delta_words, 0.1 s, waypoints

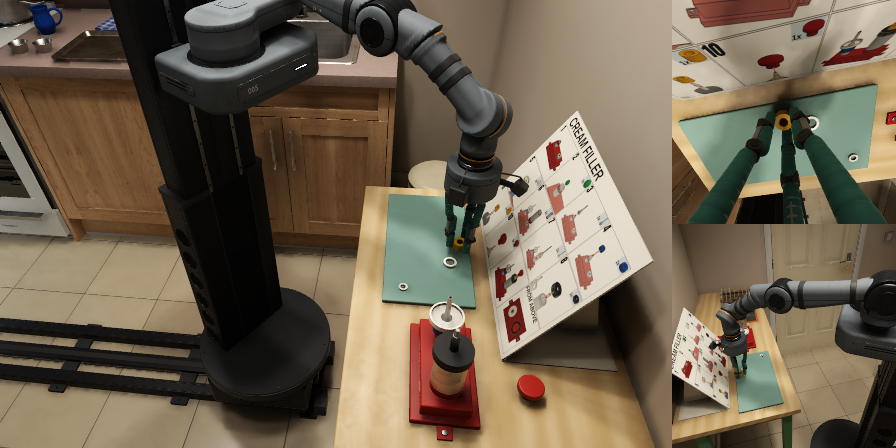R 244 718 756, 1 100 0, 42 -1 -91, 26. Base. Camera 1615, -2 66 75, 100 2 0

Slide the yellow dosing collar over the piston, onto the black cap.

R up 26 close 3 B500500500
